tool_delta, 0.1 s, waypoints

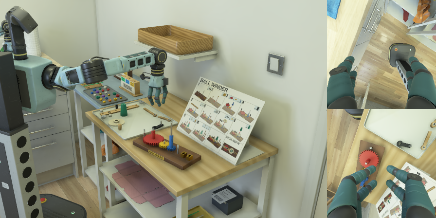R -25 616 1505, 1 100 -1, 46 0 89, 21, tips 19 -19 131, 19 19 131, -19 18 131, -19 -18 131. L -891 574 2002, 0 100 0, 89 0 -46, 112, tips 19 66 131, 19 -66 131, -19 -66 131, -19 66 131. Base. Camera 1620, 0 40 92, 100 0 0

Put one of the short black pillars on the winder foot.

R613589538500501448500t500500500i500500500m500499500r500500500 L500500500500500500500 B500500500
